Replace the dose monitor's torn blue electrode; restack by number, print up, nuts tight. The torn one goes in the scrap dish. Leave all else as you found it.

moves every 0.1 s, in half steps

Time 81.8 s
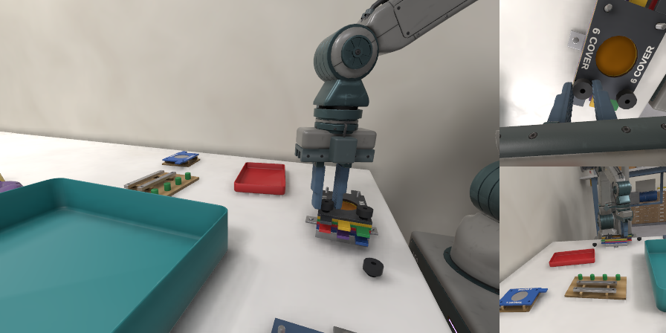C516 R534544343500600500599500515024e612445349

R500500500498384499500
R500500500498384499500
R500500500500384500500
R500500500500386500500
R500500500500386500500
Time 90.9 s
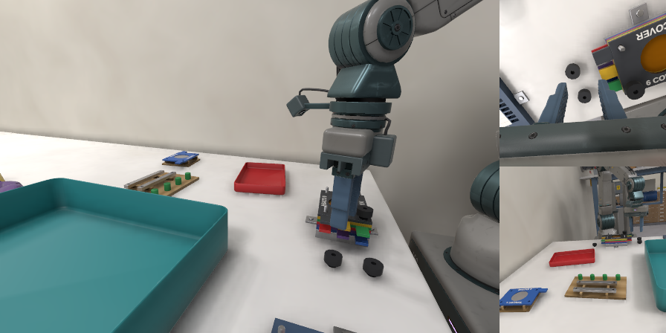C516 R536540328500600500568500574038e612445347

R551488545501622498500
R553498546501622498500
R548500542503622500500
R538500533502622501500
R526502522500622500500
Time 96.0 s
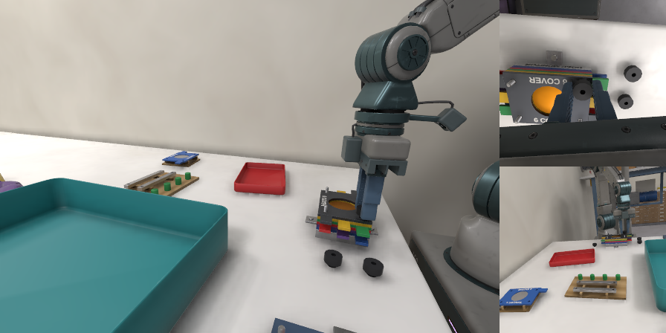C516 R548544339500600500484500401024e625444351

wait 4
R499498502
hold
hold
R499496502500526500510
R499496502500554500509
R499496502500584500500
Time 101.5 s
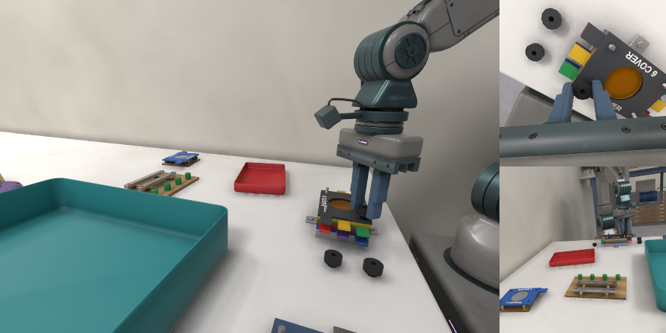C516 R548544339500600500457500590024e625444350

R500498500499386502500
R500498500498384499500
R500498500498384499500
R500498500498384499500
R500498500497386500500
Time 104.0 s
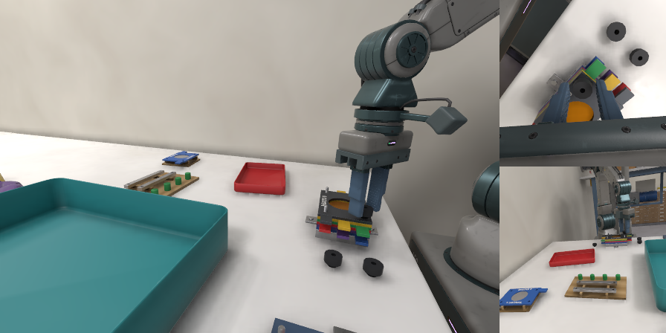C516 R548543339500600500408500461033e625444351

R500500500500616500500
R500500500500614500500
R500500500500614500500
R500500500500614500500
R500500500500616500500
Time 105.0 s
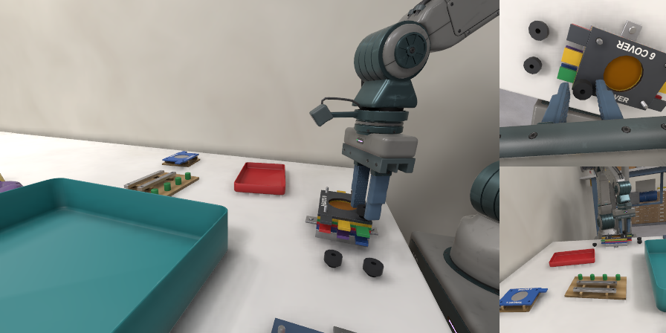C516 R548544339500600500501500600033e625444349

R500498500500614500500
R500500500500614500500
R500500500500614500500
R502500501500616500500
R500500500500616500500
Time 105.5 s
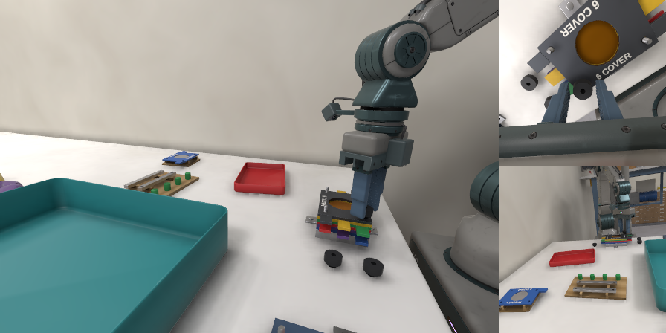C516 R548543339500600500585500553033e626444348

R500500500501614498500
R500500500501614498500
R499500502502614501500
R500500500502614501500
R500500500500614500500e499498504
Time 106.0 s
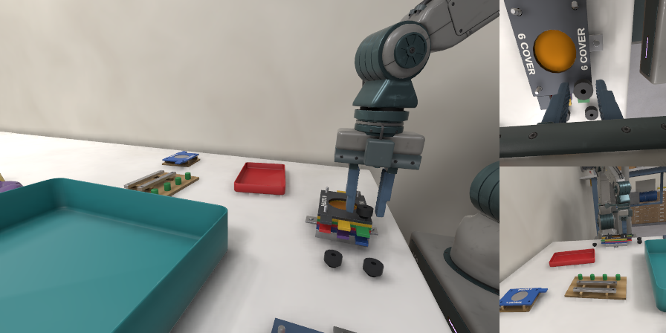C516 R548544339500600500591500459033e626444347

R500500500500612500500
R500500500500596500500
R500500500501572498484
R500498500500518500500
R500500500500464500500
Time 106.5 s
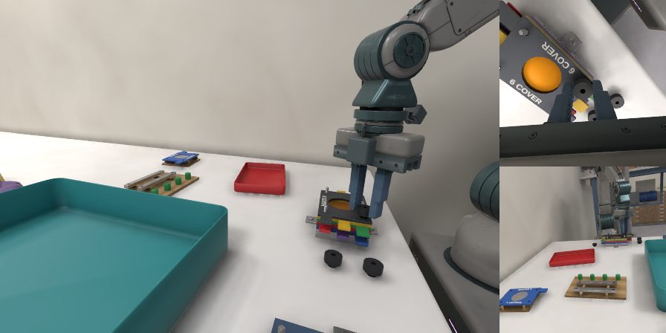C516 R548543339500600500557500418024e625444348

R500500500500420500500
R500500500500398500500
R500500500499388502500
R499500502499386502500
R499500502500384500500
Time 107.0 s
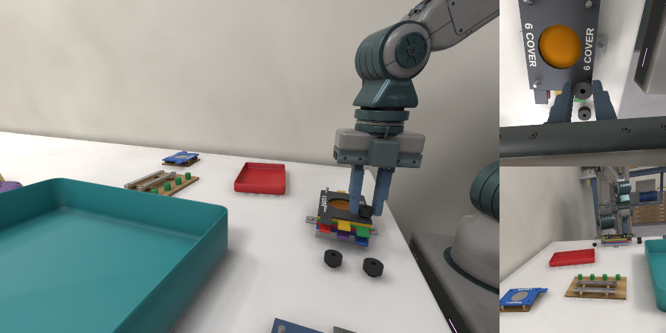C516 R548543339500600500600500493024e626444348

R499498502500384500500
R500498500498386499500
R500498500498386499500
R500498500498386499500
R500498500500384500500
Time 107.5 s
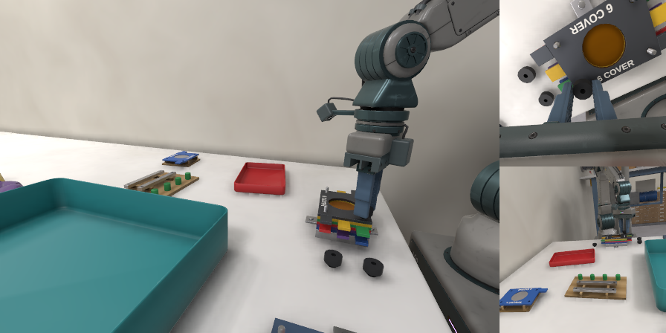C516 R548543339500600500560500580024e626444349

R499498502498384499500
R499498502498386499500
R499498502497386500500
R499498502499386502500
R500498500499384502500
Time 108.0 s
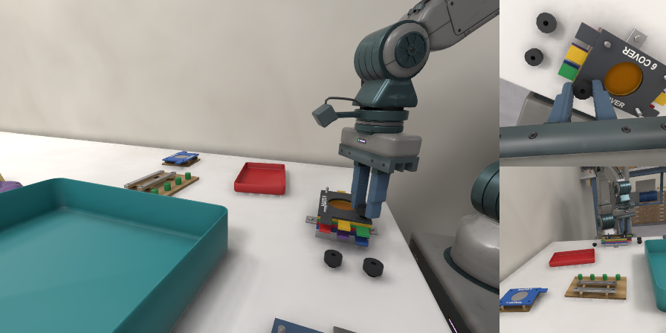C516 R548543339501600500476500597024e625444349

R500498500499384502500
R500498500499386502500
R500498500497386500500
R500498500498386499500
R500498500498384499500
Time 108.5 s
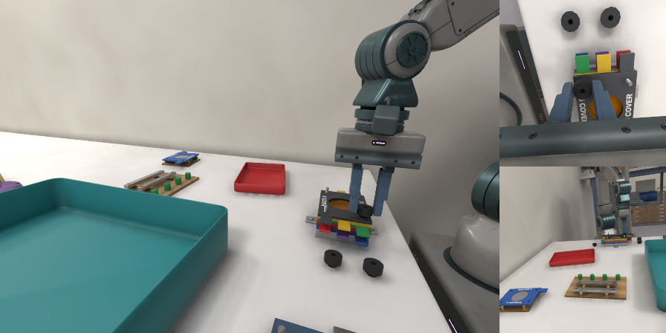C516 R548543339500600500403500523024e626444350

R499498502500384500500
R499498502498384499500
R499498502498386499504
R500498500500386500500
R500498500499386502500
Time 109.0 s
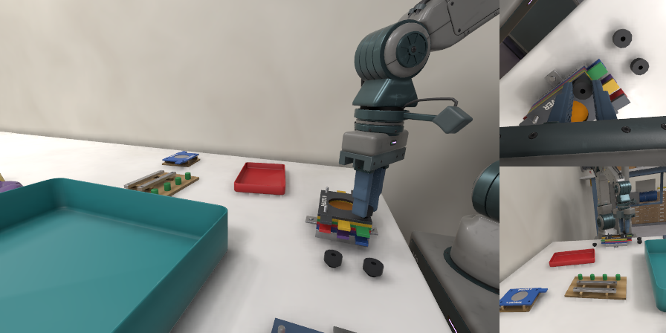C516 R548543339500600500427500431024e625444351

R500498500499388502500
R500498500498404499500
R500498500500424500500
R500498500500456500500
hold
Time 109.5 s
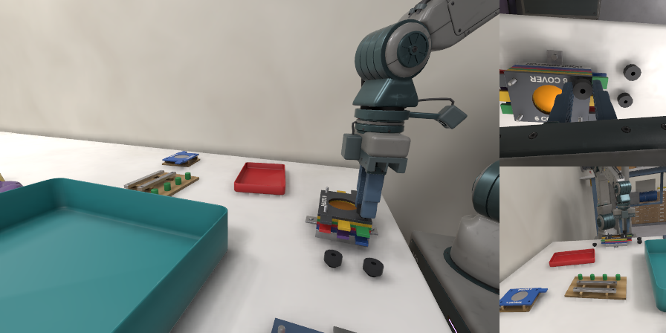C516 R548543339500600500483500401024e625444351

hold
hold
R500498500500526500510
R500498500500554500509
R500500500500584500500
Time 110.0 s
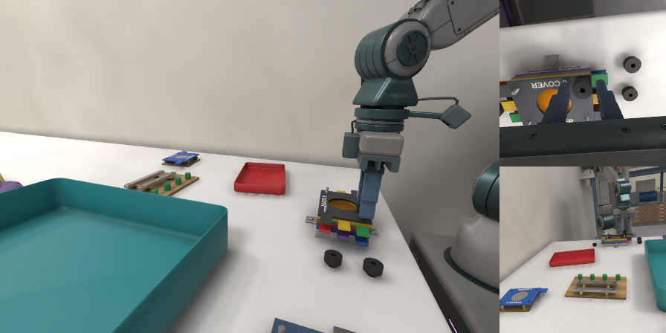C516 R548543339500600500461500408033e625444351

R500502500500602500500
R500500503500612500500
R500500500502614501500
R500500500503616500500
R500500500501616498500
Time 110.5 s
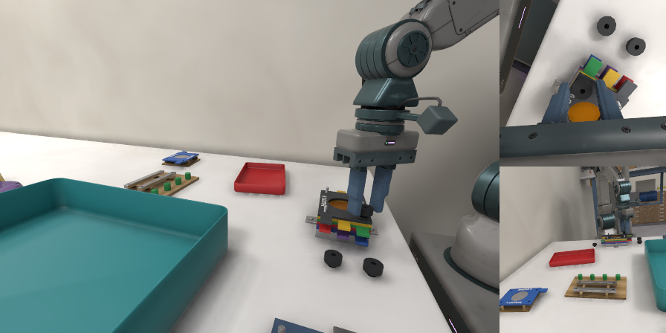C516 R548543339500600500402500481033e626444350

R499500502500614500500
R500500500500614500500
R501500498500614500500
R500500500500616500500
R500500500501616498500
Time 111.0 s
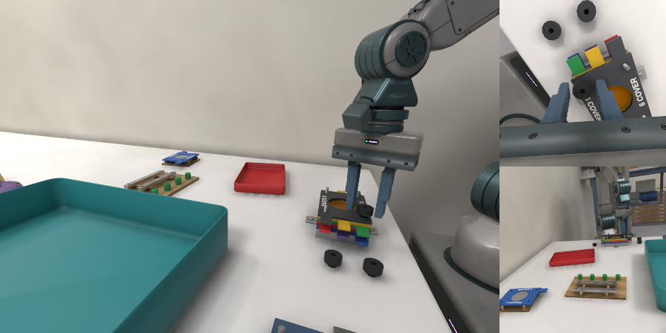C516 R548543339500600500430500572033e626444349

R500500500501612498500
R500500500500596500500
R502500501502570501484
R502498501500518500500
R500500500500464500500
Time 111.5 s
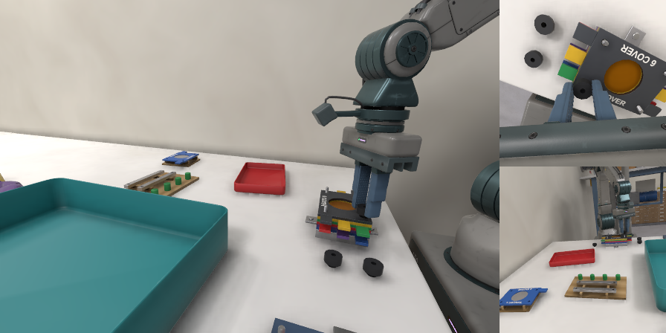C516 R548543339500600500476500597023e626444349

R499498502498420499500e499500510
R499498502500398500500
R500498500500388500500
R500498500499384502500
R500498500499384502500
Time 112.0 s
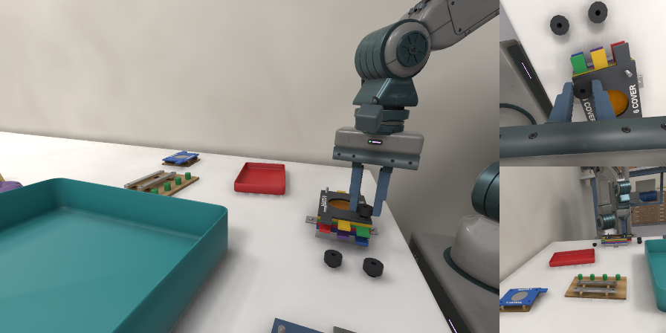C516 R548543339500600500409500542023e626444350

R500498500500384500500
R500498500500386500500
R500498500498386499500
R500498500498386499500
R500496500500384500500
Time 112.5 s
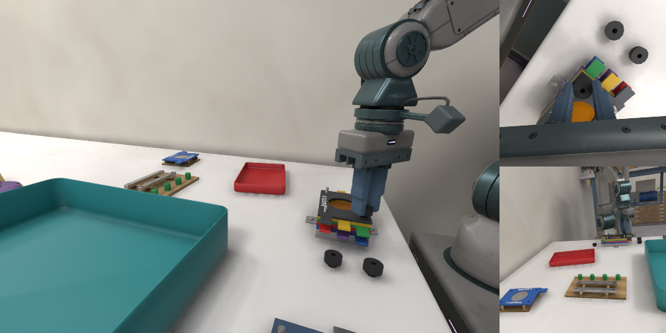C516 R548543339500600500415500447023e625444351

R500496500499384502500
R500496500497388500500
R500498500498404499500
R500500500500426500500
R500500500500456500500
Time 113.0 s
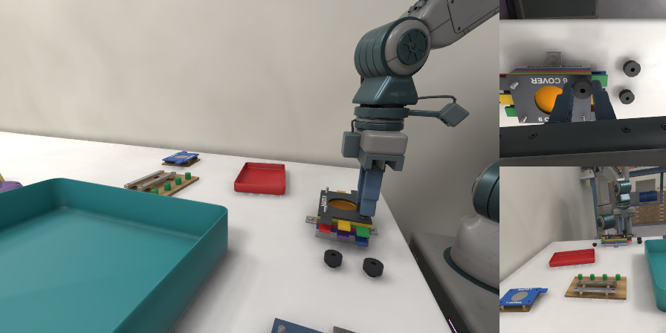C516 R548542339500600500480500402023e625444352

hold
hold
hold
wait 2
R502502501
hold
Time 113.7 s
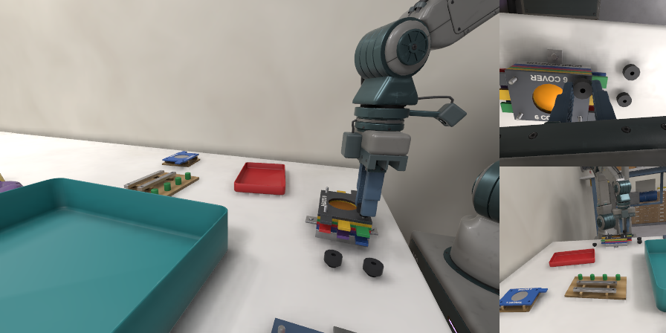C516 R548543339500600500484500401022e626444352

hold
R500500500
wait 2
R500488500500516500500
R499476502500538500500
R502472507500568500500
R505478515500590500500
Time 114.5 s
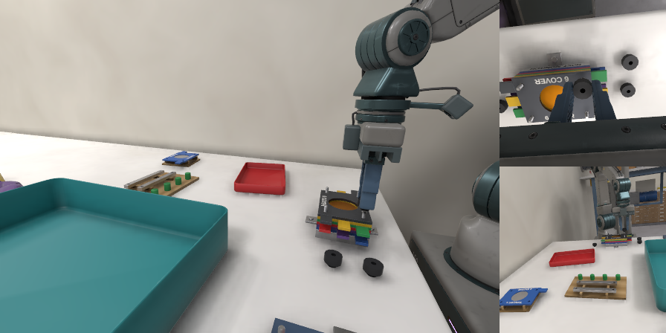C516 R548539339500600500460500408022e627444352

R512488537501602498500
R518496561503606500500
R527500587503608500500
R534500604502608501500
R537500612500608500500
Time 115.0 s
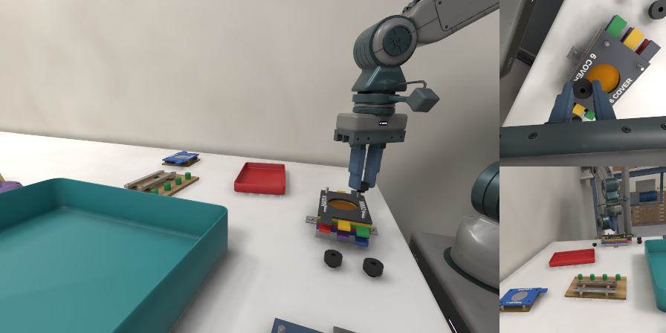C516 R554538356500600500403500476022e635445353

R536504611501608498500
R531520596501608498500
R524538576501608498500
R515556550501608498500
R509564526501608498500
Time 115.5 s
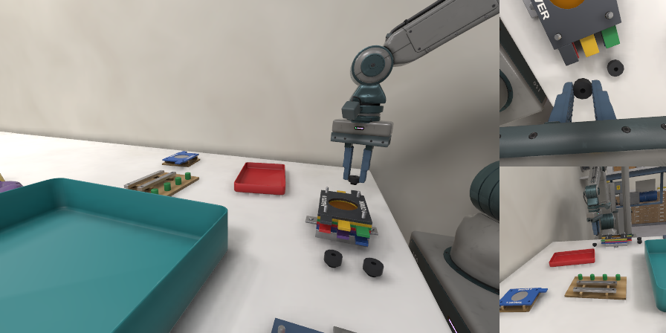C516 R560544378500600499423501564022e633444351

R502560510503608500500
R502548501503602500500
R500534500500582500500
R500520500500558500500
R502510501500530500500
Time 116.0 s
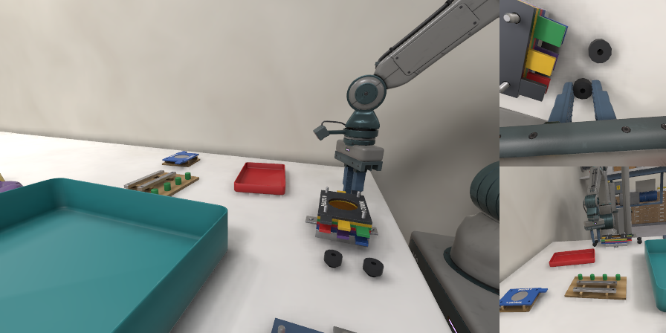C516 R561555379500600500490500599023e625444351

R500506500500510500516
hold
hold
hold
hold
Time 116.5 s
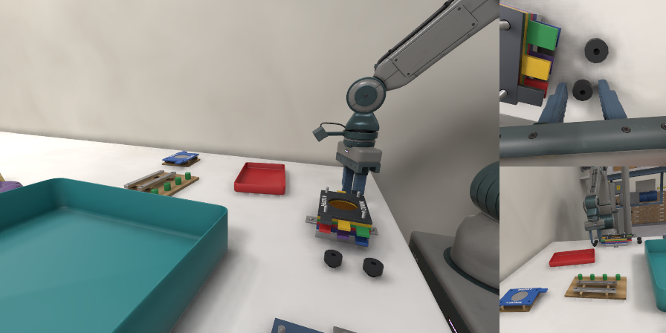C516 R561556379500600500494500600039e625444352

R500498500
hold
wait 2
R500486500
R500470500
R500448500
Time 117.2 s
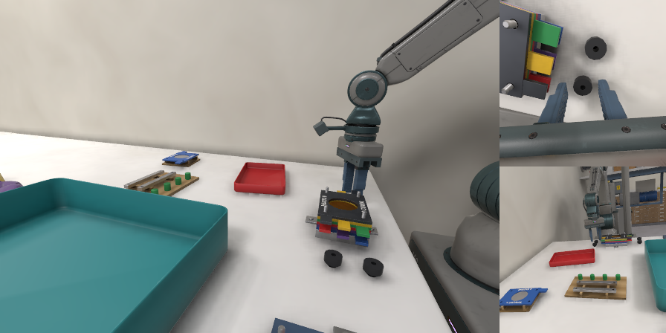C516 R561552379500600500494500600039e627444351

R500436500
R500434500500502500500
R498444499500506500500
R494466492500530500500
R487486481501558498540
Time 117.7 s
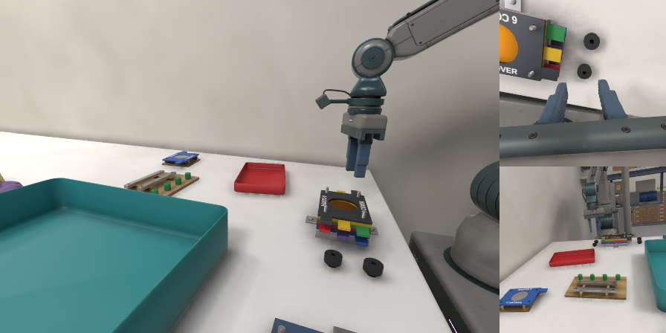C516 R560539378500600500508500600039e635445349

R479498466501588498540
R471502454500606500540
R463502439500616500519
R457500431500618500500
R457500428500618500500
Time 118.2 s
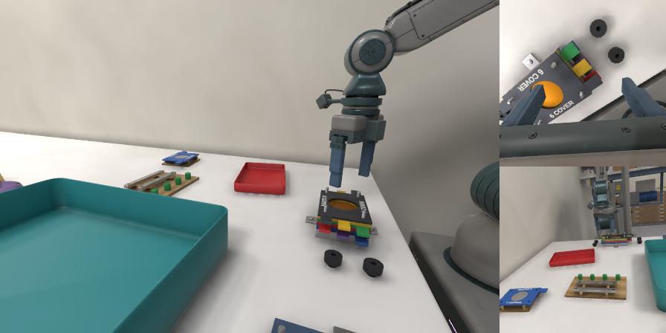C516 R552539364500600500584500554098e631444348

R458500432500616500500
R466500444500614500500
R473500458500606500500
R484504473502578501500
R492512485500546500500
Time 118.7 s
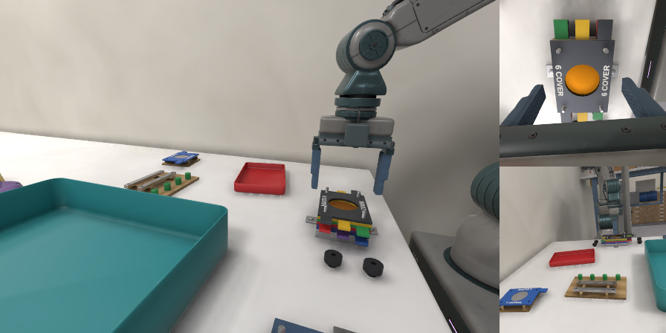C516 R545540352500600501596500473098e625444347

R497528495500520500500
R500544500
R500550500
R500544500
R500532500
